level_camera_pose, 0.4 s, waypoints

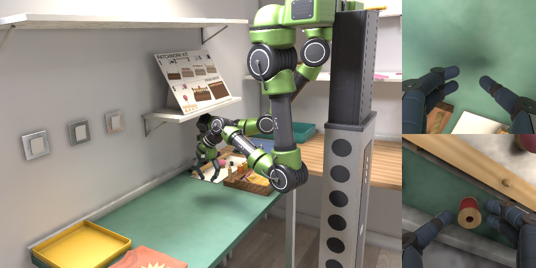R -13 633 1711, -4 100 -2, -3 -2 -100, 43, tips 0 -30 146, 12 30 146, -12 29 146. L -5 557 1271, -1 100 0, -96 -1 27, 27, tips 0 23 146, 12 -21 147, -12 -22 147. Base. Camera 670, -2 28 96, 100 6 0
R497658678496600498497498400043t500500500i500500500m500500500 L499639568499600500404499527027t500500500i500500500m500500500 B500500500

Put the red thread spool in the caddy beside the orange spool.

R497659678500600496497496400043
